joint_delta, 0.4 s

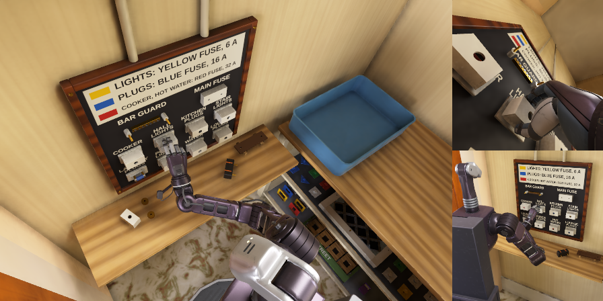R joints 20 24 -34 103 -92 -63 93, 558 -205 1085, 88 -48 -1, 0 -2 100, 29, tips 11 14 104, 20 55 105, 5 55 103, -9 36 47, -18 35 43. Torso joints 700. Base. Camera 96 136 1906, 31 -46 -83, -76 -65 8

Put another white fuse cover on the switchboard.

R489506502516500499494501t500498500i500502500m500502500r500500500l500500500 B501500500
